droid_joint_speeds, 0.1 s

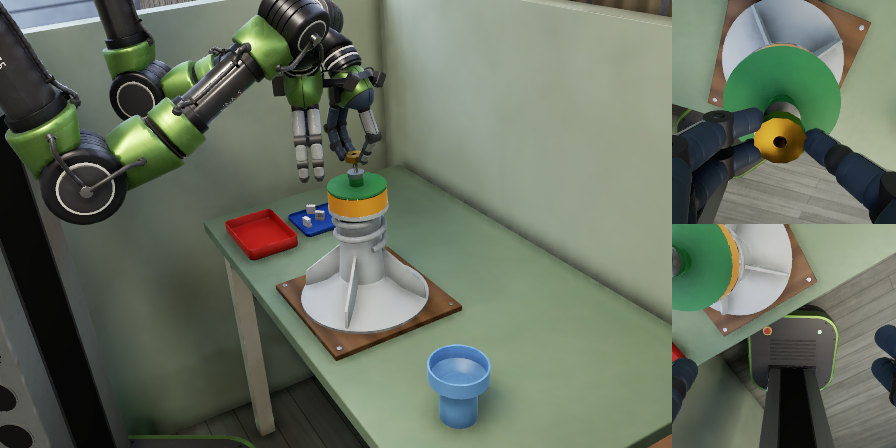R joints -30 9 112 37 -100 127, 430 53 358, 0 0 -100, 12 -99 0, 116, tips 0 -67 145, 12 66 147, -12 66 147. L joints -2 -1 116 26 -84 142, 491 162 313, 0 0 -100, 72 -69 0, 25, tips 0 21 145, 12 -21 146, -12 -21 146. Torso joints 758. Base. Camera 580 -921 759, -11 87 -47, 99 8 -8

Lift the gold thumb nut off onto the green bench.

[0.00, 0.00, 0.01, 0.00, 0.00, 0.00, 0.07, 0.000, 0.000, 0.000, 0.000, 0.000, 0.000, 0.000, 0.000, 0.000, 0.46, -0.22, 0.11, 0.17, 0.01, -0.26, 0.92, 0.000, 0.000, 0.000, 0.000, 0.000, 0.000, 0.000, 0.000, 0.000, 0.000, 0.000, 0.000, 0.00]
